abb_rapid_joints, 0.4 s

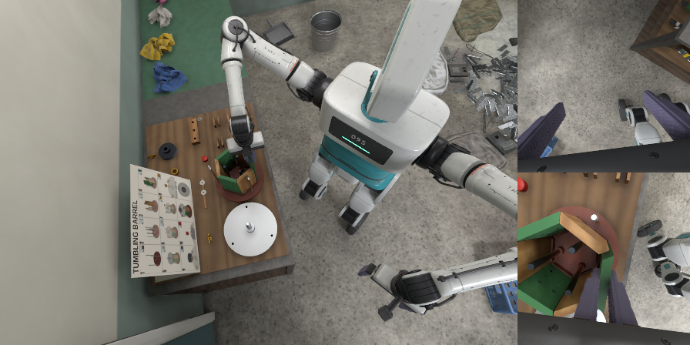R joints -23 119 16 130 -74 67 -6, 330 -321 177, -1 0 -100, -79 61 1, 13. L joints -34 132 32 107 120 -72 36, 429 311 240, 0 0 -100, 0 -100 0, 128. Torso joints 390. Base. Camera 618 91 1163, -25 -32 -91, -65 76 -10
T_ROB_R: MoveAbsJ [-22.5,118.9,16.1,130.0,-73.7,66.7,-6.3], vmax, fine, tool0;
T_ROB_R: g_MoveTo 13.2;
T_ROB_L: MoveAbsJ [-34.0,131.7,31.6,107.3,120.4,-71.9,35.8], vmax, fine, tool0;
T_ROB_L: g_MoveTo 128.0;
Set_torso [390.1];
Set_base [0.0,0.0,0.0];

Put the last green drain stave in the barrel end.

T_ROB_R: MoveAbsJ [-22.7,119.1,15.9,129.9,-74.3,66.4,-6.1], vmax, fine, tool0;
T_ROB_R: g_MoveTo 0.2;
Set_base [0.0,0.1,0.0];
